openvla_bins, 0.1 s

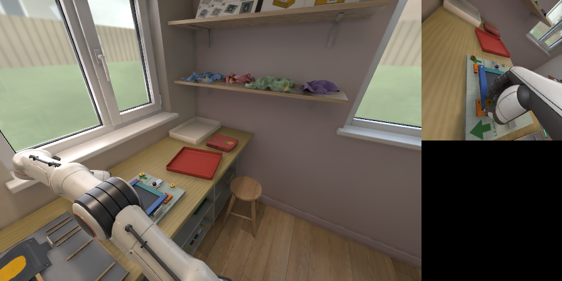R -474 262 731, 1 88 48, 87 -24 42, 17, tips 22 46 176, 33 85 178, 9 84 177, -14 57 85, -30 58 76. Base. Camera 1452, 0 -87 -49

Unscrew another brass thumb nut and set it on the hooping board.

128 128 128 128 105 115 3 128 130 128 128 127 128 128 127 128 128 128 127 128 128 127 128 128 128
